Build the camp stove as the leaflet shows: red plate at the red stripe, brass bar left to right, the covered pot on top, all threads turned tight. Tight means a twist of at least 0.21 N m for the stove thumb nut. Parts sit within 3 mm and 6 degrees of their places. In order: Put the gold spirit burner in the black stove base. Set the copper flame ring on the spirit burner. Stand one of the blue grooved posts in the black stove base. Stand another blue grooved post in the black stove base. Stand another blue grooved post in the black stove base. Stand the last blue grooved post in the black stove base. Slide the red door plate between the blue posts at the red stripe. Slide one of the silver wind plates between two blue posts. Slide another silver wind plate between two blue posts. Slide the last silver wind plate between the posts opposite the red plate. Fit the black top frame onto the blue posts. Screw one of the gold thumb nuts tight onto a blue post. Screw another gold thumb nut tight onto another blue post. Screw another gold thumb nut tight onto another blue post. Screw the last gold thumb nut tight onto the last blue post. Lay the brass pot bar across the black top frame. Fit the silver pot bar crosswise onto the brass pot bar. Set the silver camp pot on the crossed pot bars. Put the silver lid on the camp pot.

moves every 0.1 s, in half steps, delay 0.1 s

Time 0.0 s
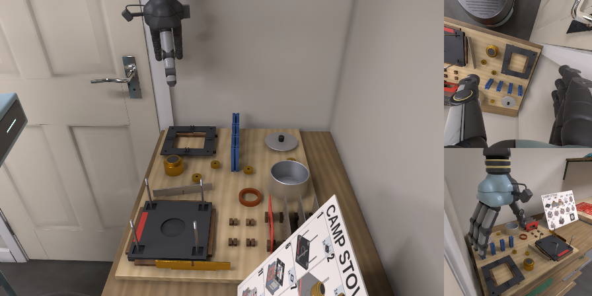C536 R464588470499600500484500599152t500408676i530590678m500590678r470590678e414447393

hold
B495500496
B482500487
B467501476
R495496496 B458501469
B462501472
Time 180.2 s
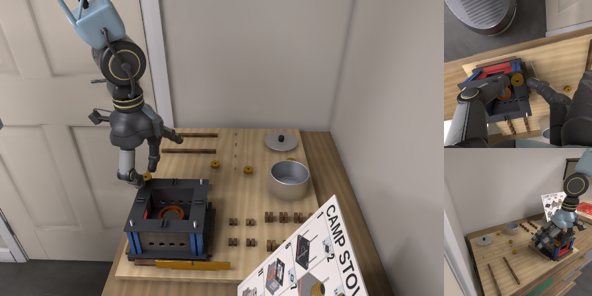C536 R454625399500600503523497597034t500470675i530624657m500528678r470625657e410450372

R500500500500386500500
R498500501500386500500
R499502498501386502500
R499500498501386502500
R499500498500386500500m500499500e520516457
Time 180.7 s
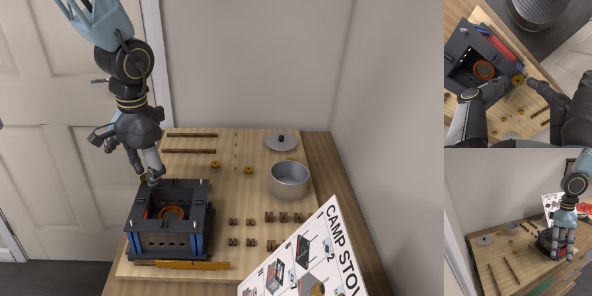C536 R454624398497600503428496569034t500470675i530624657m500528678r470625657e416453359

R500502500500386500500t500504500m500495500
R500504503500392500500
R500504500500428500500m500495500
R500502500500470500500t500504500m500495500
R498500501m500495500
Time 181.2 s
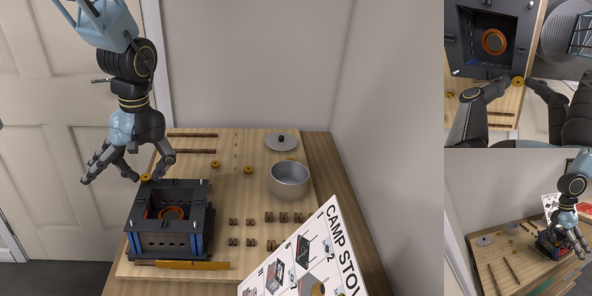C536 R455625398496600500400496495026t500474675i530624658m500524678r470625657e422458348

Rt500499501m500499500
R500500500500506500500t500502499m500495498r500498502
R500500500500542500500t500507498i500496503m500489496r500494505
R500500500500584500500t500510496i500492507m500484494r500493506
R500498500500610500500t500509497i500490508r500493506
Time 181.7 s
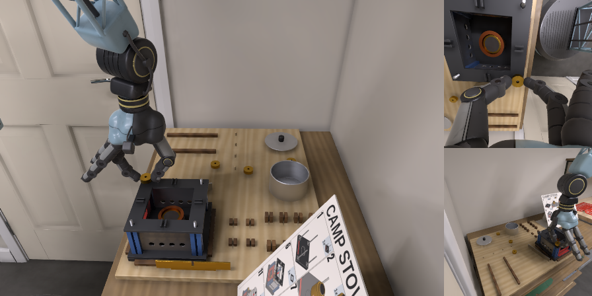C536 R454625398496600500401496512021t500476675i530620661m500521678r470621660e421457349

R500498500500616500500t500510497i500493506m500485495r500492506
R500498500500616500500i500494504r500492506
R502498499500616500500i500495503r500492506
R502498499500614500500i500497502r500492505
R502498499500614500500
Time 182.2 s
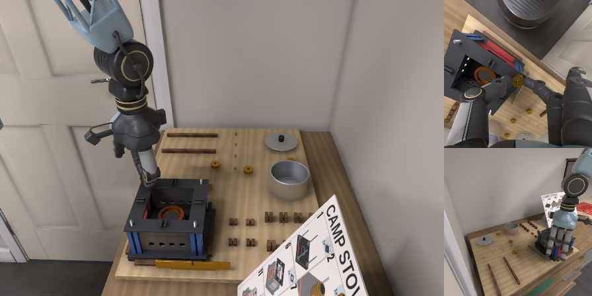C536 R454625398497600503450496586020t500476675i530607671m500520678r470611668e416453361

R500498500500614500500
R501498502500614500500t500509497i500503498m500484494r500496502
R503498500500614500500r500495503
R503496500499616498500
R503496500498616501500r500496502
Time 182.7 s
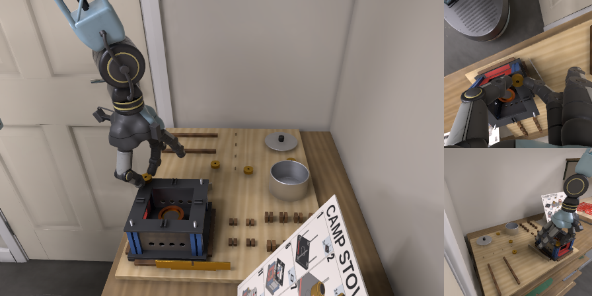C536 R454625398501600504556496583020t500476675i530605672m500520678r470602673e410451373

R501498502498614501500
R502498499500614500500
R500498500499614498500m500486495r500498501
R500498500500614500500
R501498502500614500500e474508568
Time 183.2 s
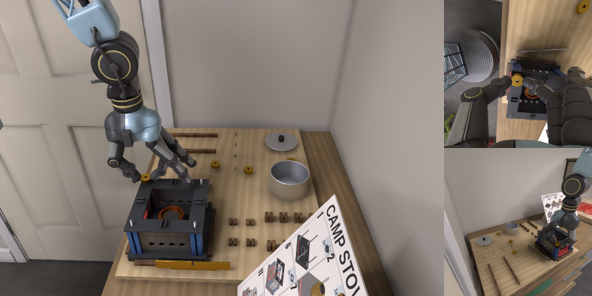C536 R454625398503600500600497494020t500476676i530605672m500519678r470598675e405450388

R501498502500614500500
R501498502498616501500
R503498500498616501500
R500500500500614500500t500511497m500486495r500499500
R500500500499614498500
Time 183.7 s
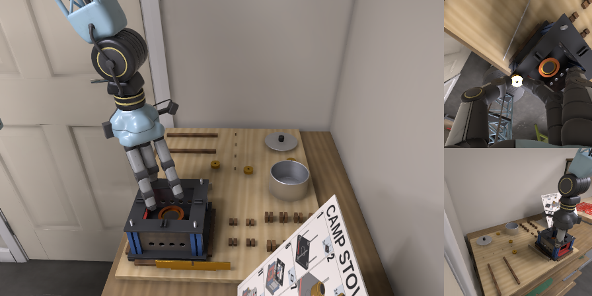C536 R455625398501600498546498411018t500476675i530605672m500518677r470597676e399453404

R499504498498614501500t500506498i500504497m500493498r500500499
R500506500498612501500t500503499i500507495m500498499r500506497
R498506501500610500500i500509494r500510495
R498506501500610500500i500510493m500497499r500511494
R497506500501608502500t500501500i500505496
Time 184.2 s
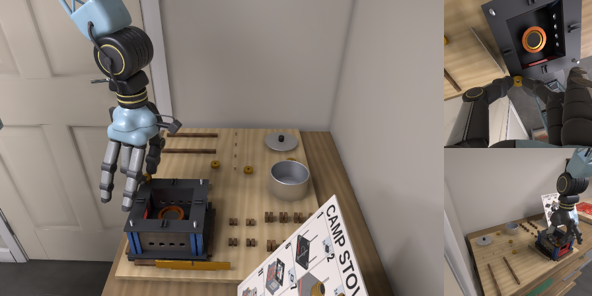C536 R455624398498600497450497414014t500480675i530610669m500518677r470603672e394458418

R498506501501578502500i500499500m500498500r500499500
Rt500499500i500496503m500499500r500494504
R498504501498506501500m500499500
R498504501498496501500t500498500m500501500
R497504502500466500500t500498500r500498501
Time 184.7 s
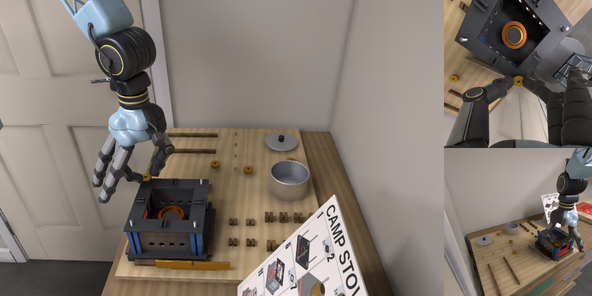C536 R455624398497600498417496444016t500480675i530607671m500519677r470603673e392462426

R497504500500424500500t500497500m500502500
R496502498501396502500t500494500i500503498m500506500r500504497
R499502498501388502500t500493501i500508494m500508501r500514491
R500502500500388500500t500494501i500507495m500508501r500516490
R499500498500390500500m500504501r500515490e512480453
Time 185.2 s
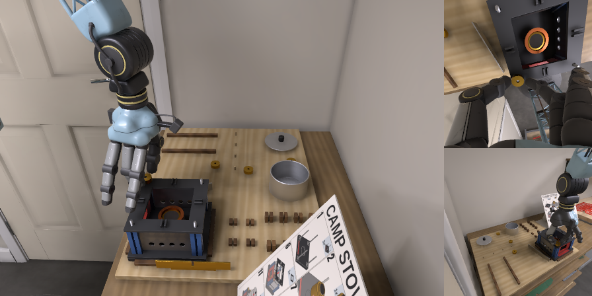C536 R455624398498600497466497406027t500474675i530610669m500525677r470606671e395457417

R498500501500390500500i500511491m500501501r500511492
R498500501500388500500r500507494
R499500498500386500500t500499500i500508493
R499500498500386500500r500503497
R500500500500386500500i500505496
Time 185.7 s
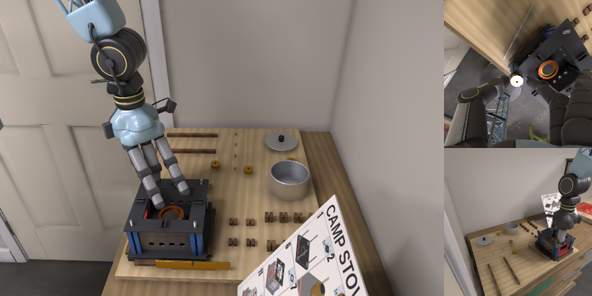C536 R455625398501600497561497421034t500471676i530620661m500528678r470622659e399453403

R500500500500386500500i500505496r500503497
R499500498500386500500i500503497
R500500497500386500500
R502500499501386502500i500502498r500504496
R500500500501386502500
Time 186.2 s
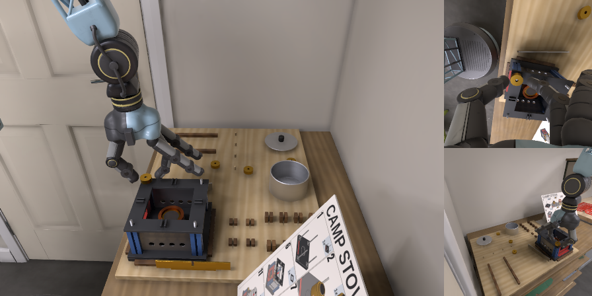C536 R455625398503600500598497521035t500470676i530622660m500528678r470622659e404450389

R500500500500386500500i500504496
R499500498500386500500r500504496
R499500498501386502500r500503497
R500500500501386502500i500504496
R500500500500386500500
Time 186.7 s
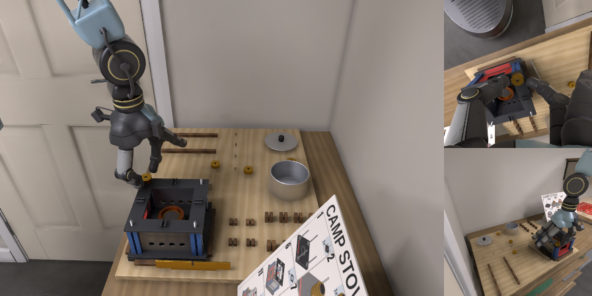C536 R454624398500600503532497595035t500470676i530622660m500528678r470622660e409450374

R498500501500386500500r500503497
R500502500500386500500
R500502497501386502500e524512452
R499502498501386502500r500503497
R498500501500386500500
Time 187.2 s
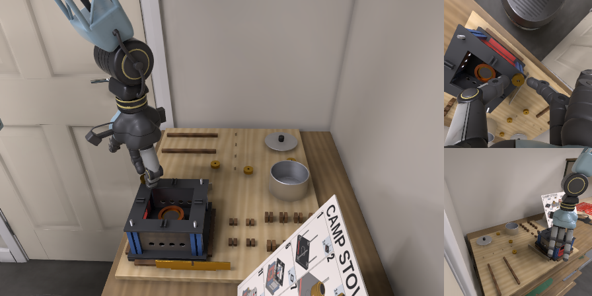C536 R454624398497600503436496576035t500470676i530622660m500528678r470620661e415453361

R500502500500386500500t500502501i500503497m500496500r500504496
R500502500500386500500t500504501m500494500
R500504500501408502500t500505500
R498502501501450502500t500506500m500494500
Rt500506500m500494500
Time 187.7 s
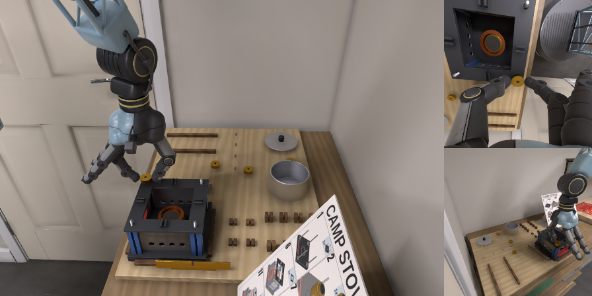C536 R454625398496600500400496495026t500474676i530621660m500523678r470620661e421457349

Rt500502500m500499500
R500500500t500504498i500503497m500494497r500504496
R500500500500522500500t500508497i500499501m500488495r500501499
R500500500500564500500t500511496i500495504m500483493r500497503
R500500500499600498500i500493506r500494504
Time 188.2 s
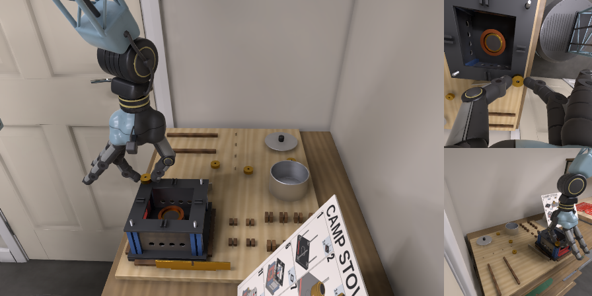C536 R454625398495600500400495503021t500476676i530619662m500521678r470618663e422458349

R500498500499614498500i500492506m500483494r500494505
R500498500500616500500i500493505r500493505
R500498500500616500500i500495503r500492505
R502498499500614500500t500511496m500484494r500494504
R501498502500614500500r500496503
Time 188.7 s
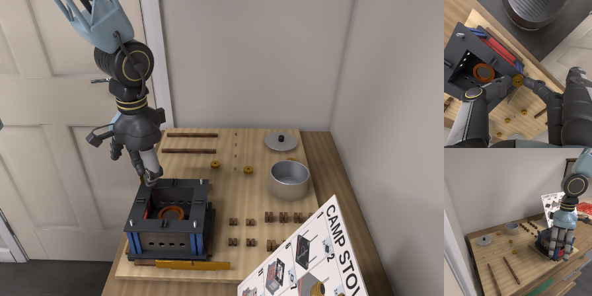C536 R454625398497600503450496586020t500477676i530605672m500520678r470607671e416453360

R502498499500614500500r500496502
R502498499500616500500i500505497r500499500
R501498502500616500500
R503498500500614500500r500497501
R503496500498614501500
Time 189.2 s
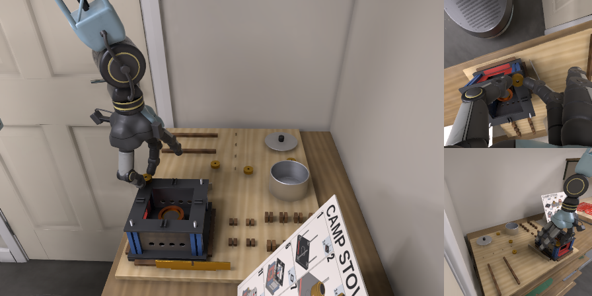C536 R454625398501600504548496587020t500476676i530606671m500520678r470604672e411451372

R501496502498614501500r500494503
R501498502499614498500r500495503
R500498500499614498500
R501500502500614500500m500487495r500497501
R501500502500616500500t500510496m500489496r500499500
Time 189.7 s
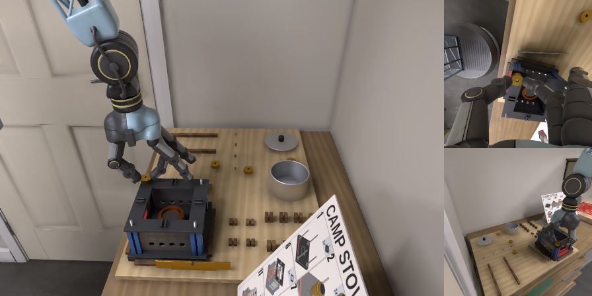C536 R454625398503600501600497504017t500477676i530608670m500517676r470597676e405450387

R500502500498616501500t500506498i500502499m500498500r500502499e478512570
R501504502498614501500t500505499i500505496m500500501r500508496
R501506502500614500500t500503500i500506495m500498500r500510494
R502506499500614500500i500507495r500510494
R500506500500614500500
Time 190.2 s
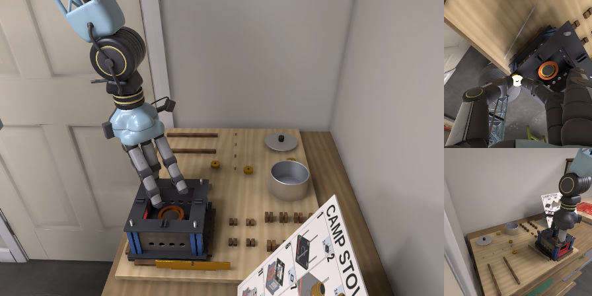C536 R454624398501600498555497416013t500479675i530608670m500516676r470604672e399452402

R500506500498612501500t500502499i500507495r500505497
R500506500498610501500e484528568
R500506500500608500500i500503498r500502499
R500506500500608500500t500503499m500496499r500502499
R498506501500608500500
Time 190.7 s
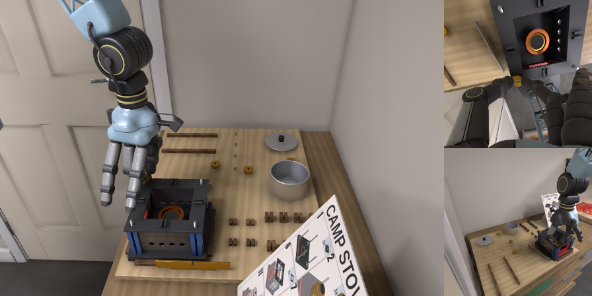C536 R455624398499600497460497408013t500480674i530616665m500517677r470610668e394457417

R498506501500600503500t500502500
R497506502501560502500t500498501i500504497m500499500r500504497
R498506501500522500500t500492501i500505496m500506501r500510493
R498504501t500489501i500508493m500510501r500512490
R497502502498486501500t500491501m500511502
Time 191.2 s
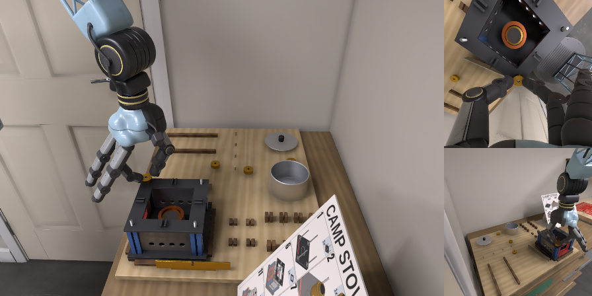C536 R455624398497600498417497445018t500477675i530619662m500519676r470619662e392462426

R497502500500448503500m500510502r500504496
R498500497501412502500i500504496m500503501e514480462
R500500497500394500500r500505496
R498500501500390500500i500504496r500505496
R498500501500390500500i500503497
